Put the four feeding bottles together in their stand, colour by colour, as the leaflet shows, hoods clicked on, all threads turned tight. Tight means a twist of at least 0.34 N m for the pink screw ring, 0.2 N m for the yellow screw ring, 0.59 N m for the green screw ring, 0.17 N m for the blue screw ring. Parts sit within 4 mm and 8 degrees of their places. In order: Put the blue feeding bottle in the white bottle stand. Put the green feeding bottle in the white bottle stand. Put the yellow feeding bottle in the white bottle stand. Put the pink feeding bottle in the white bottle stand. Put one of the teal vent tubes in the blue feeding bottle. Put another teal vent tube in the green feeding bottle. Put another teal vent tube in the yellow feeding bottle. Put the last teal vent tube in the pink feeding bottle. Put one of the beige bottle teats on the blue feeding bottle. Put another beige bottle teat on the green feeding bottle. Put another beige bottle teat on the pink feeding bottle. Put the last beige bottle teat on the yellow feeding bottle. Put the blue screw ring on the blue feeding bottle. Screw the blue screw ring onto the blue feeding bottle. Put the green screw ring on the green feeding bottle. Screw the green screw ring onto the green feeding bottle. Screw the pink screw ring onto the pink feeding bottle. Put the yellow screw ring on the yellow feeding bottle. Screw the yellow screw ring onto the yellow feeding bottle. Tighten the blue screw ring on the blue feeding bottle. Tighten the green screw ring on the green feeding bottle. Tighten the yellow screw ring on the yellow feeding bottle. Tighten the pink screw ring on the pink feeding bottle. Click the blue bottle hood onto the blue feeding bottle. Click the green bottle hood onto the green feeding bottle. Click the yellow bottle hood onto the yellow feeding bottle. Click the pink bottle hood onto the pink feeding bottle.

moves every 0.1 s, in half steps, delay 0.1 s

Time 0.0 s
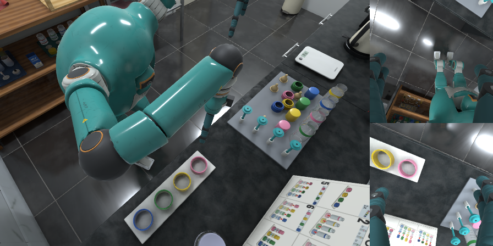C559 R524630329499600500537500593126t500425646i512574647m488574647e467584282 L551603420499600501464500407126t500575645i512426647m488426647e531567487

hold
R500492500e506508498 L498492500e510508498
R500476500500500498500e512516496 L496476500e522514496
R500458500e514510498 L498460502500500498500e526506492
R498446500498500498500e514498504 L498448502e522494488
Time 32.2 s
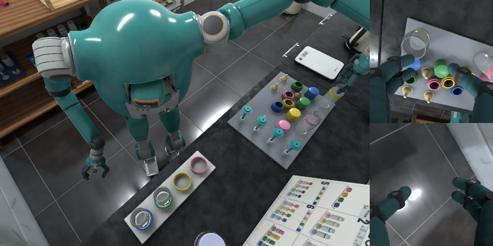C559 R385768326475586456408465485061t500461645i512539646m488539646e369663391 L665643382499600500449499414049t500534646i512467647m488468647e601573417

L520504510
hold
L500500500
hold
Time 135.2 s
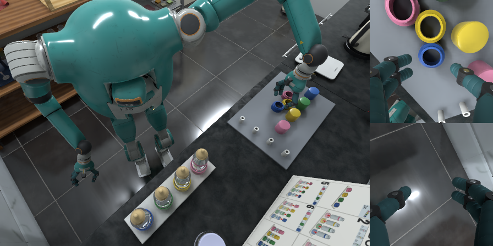C559 R373768318479586454409465476061t500461645i512539646m488539646e351663382 L613665379500600500520500402057t500537645i512463646m488464646e576569432

L502544498
L502550498
L500544500
L500528500
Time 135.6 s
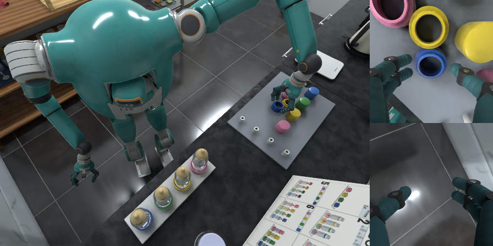C559 R373768318479586454409465476061t500461645i512539646m488539646e351663382 L613675379500600501520501402057t500537645i512463646m488464646e579572428

L500512500
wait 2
L500500500t500496500i500504500m500504500
Lt500495500i500505500m500505500
Lt500495500i500505500m500505500
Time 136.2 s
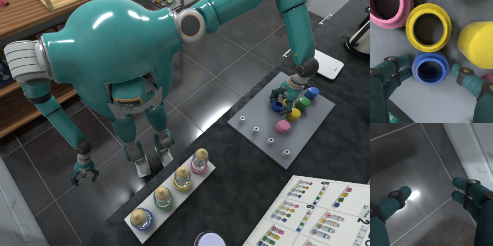C559 R373768318479586454409465476061t500461645i512539646m488539646e351663382 L613677379500600500520500402055t500537645i512464646m488464646e580573427

Lt500495500i500505500m500505500
Lt500495500i500505500m500505500
Lt500499500i500501500m500501500
Lt500493498i500505499m500505499
Lt500486496i500510498m500510498
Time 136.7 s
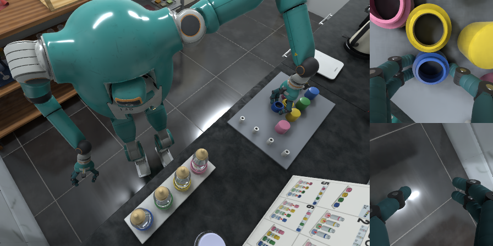C559 R373768318479586454409465476061t500461645i512539646m488539646e351663382 L613677379500600500520500402047t500533646i512468647m488469647e580573427

L500498500t500482495i500514497m500513497
L500484500
L500466500t500483496i500515497m500514497
L496444496500496500500
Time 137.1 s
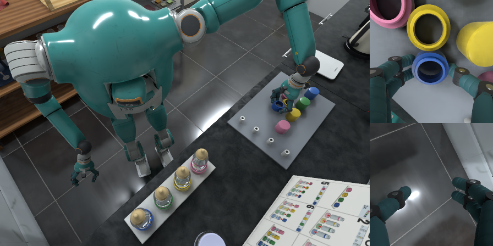C559 R373768318479586454409465476061t500461645i512539646m488539646e351663382 L613675379500600500520500402044t500530645i512469647m488470646e580573427

L488428490500492500500
L464434470500484500500
L436450449500476500500
L417456433500470502500
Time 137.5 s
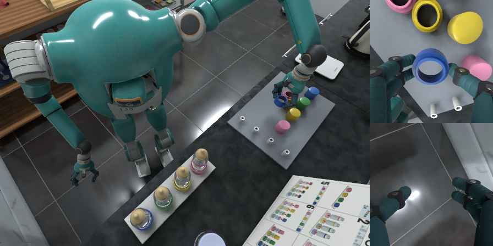C559 R373768318479586454409465476061t500461645i512539646m488539646e351663382 L607661374500600500529500404044t500531645i512469647m488470646e576568431

L409454425498466502500
L403456421498464502500
L403458423500462502500
L403462421500462502500
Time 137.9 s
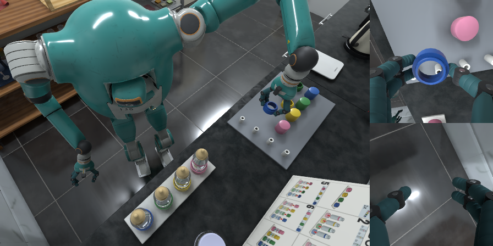C559 R373768318479586454409465476061t500461645i512539646m488539646e351663382 L587651358500600500552500414044t500531645i512469647m488470646e578569428

L401466421500462502500
L401466423500462502500
L401466421500462502500e527538402
L401468421500462502500e517530384
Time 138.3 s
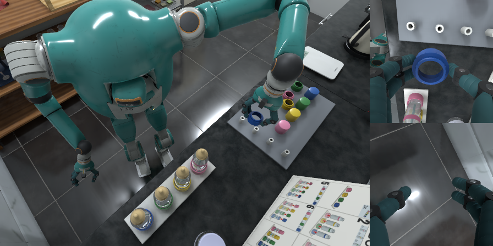C559 R373768318479586454409465476061t500461645i512539646m488539646e351663382 L566644340501600500574500433044t500531645i512469647m488470646e585577414

L401466421500462502500e507524378
L401466421500462502500e493518370
L401468421500464502500
L399470421500462502500
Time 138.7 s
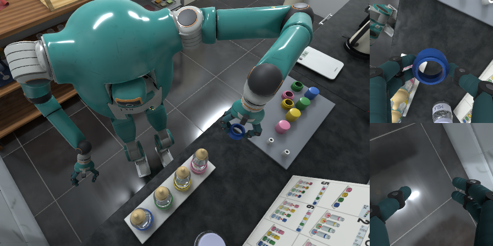C559 R373768318479586454409465476061t500461645i512539646m488539646e351663382 L545636322501600500590499456044t500531645i512469647m488470646e587583387

L399476423500462502500
L399484421500462502500
L399494419500462502500
L397500419500464500500
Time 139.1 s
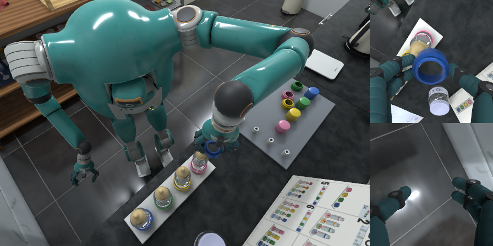C559 R373768318479586454409465476061t500461645i512539646m488539646e351663382 L523632304500600500599500483044t500531645i512469647m488470646e577584359

L397500419500464500500
L397500419500462500500
L399500419498462502500
L399500419498464502500
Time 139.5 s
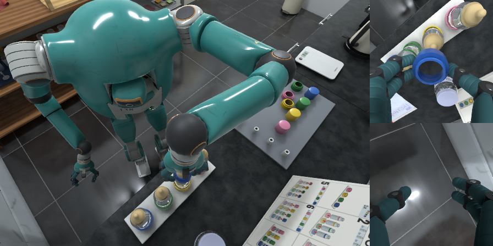C559 R373768318479586454409465476061t500461645i512539646m488539646e351663382 L498632283500600501599500515044t500531645i512469647m488470646e552583332

L401502421498464500500
L405504425498466500500
L417506433498472500500
L442508451498478500500
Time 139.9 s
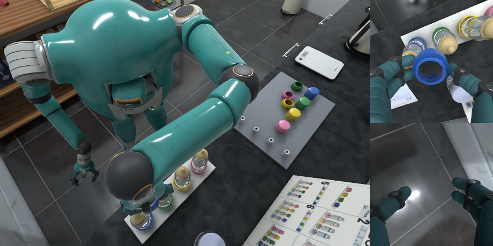C559 R373768318479586454409465476061t500461645i512539646m488539646e351663382 L478632267501600501592499539044t500531645i512469647m488470646e527583321

L466508468498486502500
L486506484
hold
L500500500498500500500
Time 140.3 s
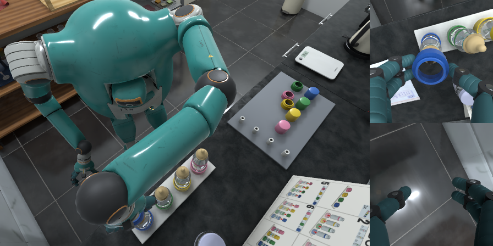C559 R373768318479586454409465476061t500461645i512539646m488539646e351663382 L473633262500600500589500545044t500531645i512469647m488470646e520583319

hold
hold
L502516498
L502534498502500502500
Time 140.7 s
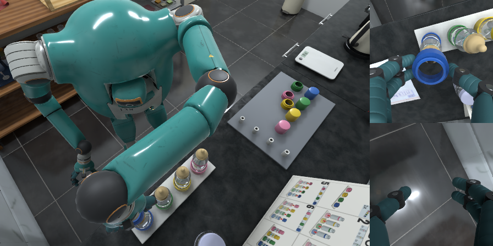C559 R373768318479586454409465476061t500461645i512539646m488539646e351663382 L473634262500600500589500545044t500531645i512469647m488470646e520583319

L502550498
L502556498
L500546498
L500526498
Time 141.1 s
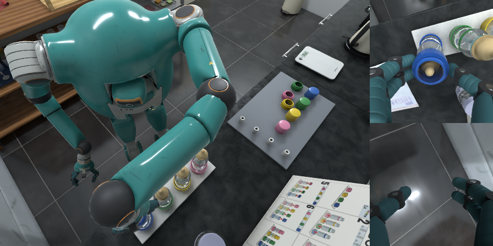C559 R373768318479586454409465476061t500461645i512539646m488539646e351663382 L473645262499600501589500545044t500531645i512469647m488470646e521589319

L504512496
L506506496
L498502496
L490500500
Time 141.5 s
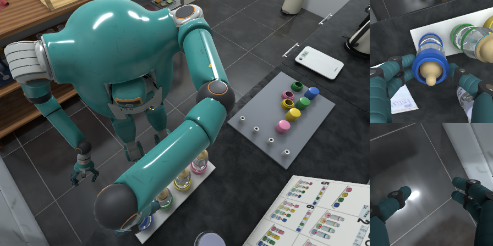C559 R373768318479586454409465476061t500461645i512539646m488539646e351663382 L474647261499600501589500545044t500531645i512469647m488470646e521591319

L492498506
L498500510
L506500508
L510500502
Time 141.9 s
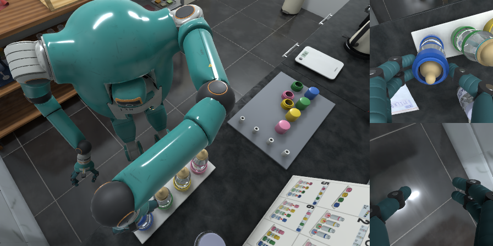C559 R373768318479586454409465476061t500461645i512539646m488539646e351663382 L473647262499600501589500545044t500531645i512469647m488470646e521590319

L506500498
L498502494
L496510496
L498516498
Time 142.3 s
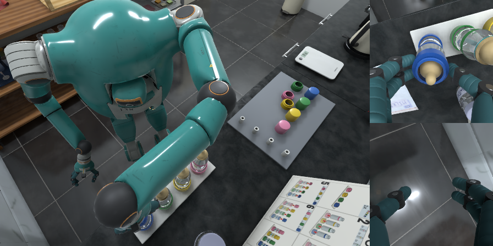C559 R373768318479586454409465476061t500461645i512539646m488539646e351663382 L473648262499600501589501545044t500531645i512469647m488470646e521591319

L500510500
L502502500
hold
hold
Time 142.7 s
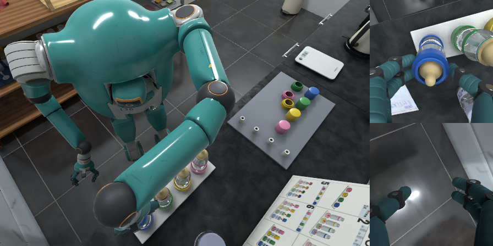C559 R373768318479586454409465476061t500461645i512539646m488539646e351663382 L473648262499600501589501545044t500531645i512469647m488470646e521591319

L502502500
hold
L500504500500506500500
L500504500500530500500
L500504500500558500500
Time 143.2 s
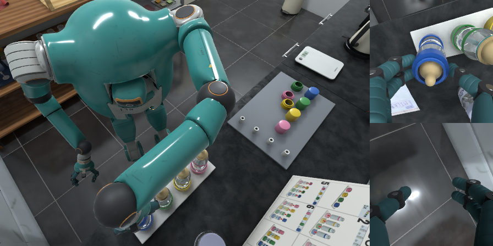C559 R373768318479586454409465476061t500461645i512539646m488539646e351663382 L473648262499600501591501540044t500531645i512469647m488470646e521591319

L502504500498586500500
L502504500498606500500
L502504500498614500500
L500504500498616500500
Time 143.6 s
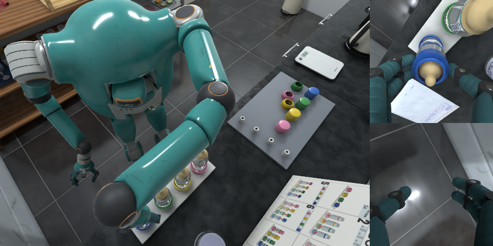C559 R373768318479586454409465476061t500461645i512539646m488539646e351663382 L473648262499600501597501474044t500531645i512469647m488470646e521591319

L502504500498616500500
L502504500498616500500
L502504500498616500500
L502504500498614500500
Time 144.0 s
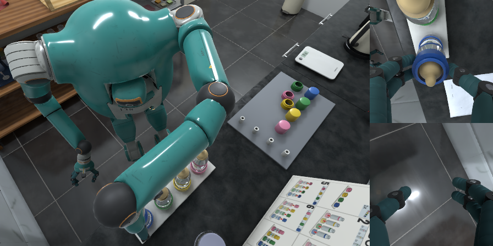C559 R373768318479586454409465476061t500461645i512539646m488539646e351663382 L473648262499600501533501405044t500531645i512469647m488470646e521592319

L502504500498616500500
L502504500498616500500
L502504500498616500500
L502504500498616500500
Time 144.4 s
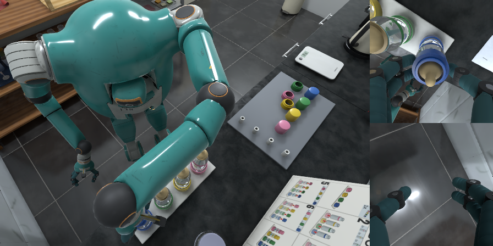C559 R373768318479586454409465476061t500461645i512539646m488539646e351663382 L473648262499600501459500409044t500531645i512469647m488470646e521592319

L504504500498618500500
L504504500498618500500
L502504500498616500500
L502504500498616500500
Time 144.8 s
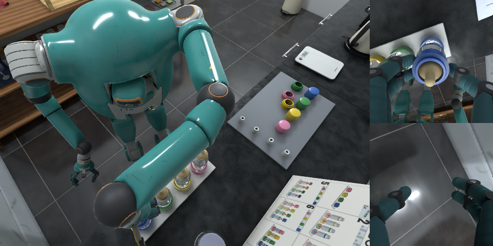C559 R373768318479586454409465476061t500461645i512539646m488539646e351663382 L473648262499600501404499473044t500531645i512470647m488470646e521592319

L502506500498616500500
L504504498498616500500
L502504498498616500500
L502504500498616500500
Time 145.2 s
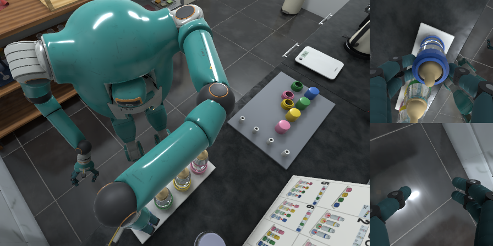C559 R373768318479586454409465476061t500461645i512539646m488539646e351663382 L473648262499600500417499556044t500531645i512470647m488471646e522592319

L502504500498616500500
L502504498498618500500
L502504498498616500500
L500504500498612500500
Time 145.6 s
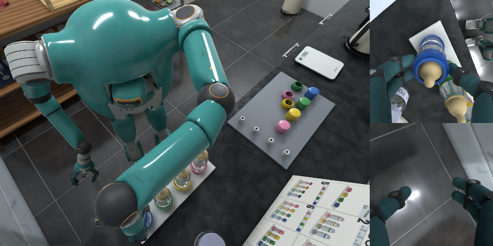C559 R373768318479586454409465476061t500461645i512539646m488539646e351663382 L474648262499600500490499600044t500531645i512470647m488471646e522593319

L500504500498596500500
L500504500500576500500
L500504500500544500500
hold
